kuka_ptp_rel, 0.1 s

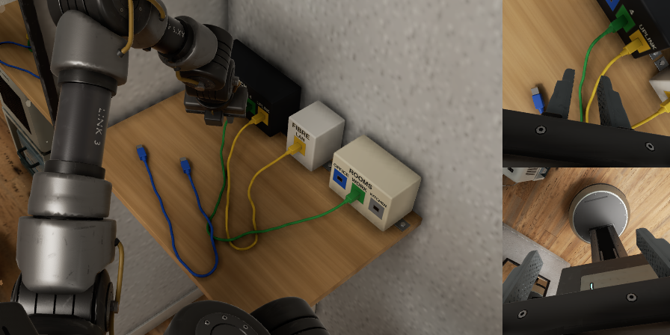R joints 155 -3 -98 101 -57 60 -152, 313 51 364, 0 0 -100, 0 -100 0, 110. L joints -4 130 -54 104 -28 -2 3, 246 806 113, 6 49 -87, 99 -13 -1, 28. Torso joints 725. Camera 275 -159 1002, 2 68 -73, 100 -2 2

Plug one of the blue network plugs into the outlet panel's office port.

L: PTP_REL {A1 -1.51, A2 0.15, A3 1.36, A4 1.55, A5 -2.99, A6 -0.37, A7 7.45}
